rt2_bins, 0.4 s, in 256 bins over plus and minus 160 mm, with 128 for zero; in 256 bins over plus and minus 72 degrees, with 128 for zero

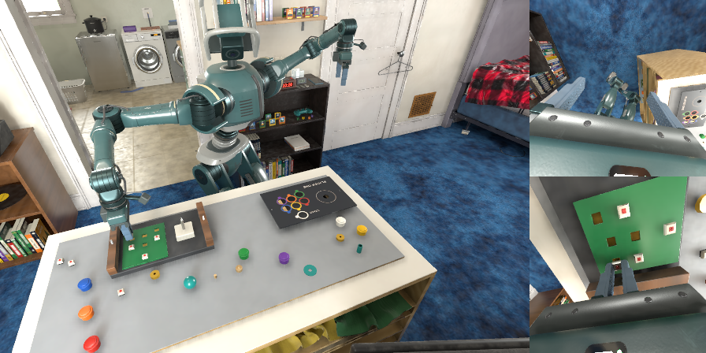R 64 -644 918, 0 0 -100, 79 -62 0, 14. L 370 347 1172, 0 0 -100, 50 -86 0, 110. Base. Camera 761 -941 1573, -43 69 -58, 85 52 -2

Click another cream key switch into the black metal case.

0 127 129 126 128 128 128 254 128 128 128 128 128 128 0 128 128 128
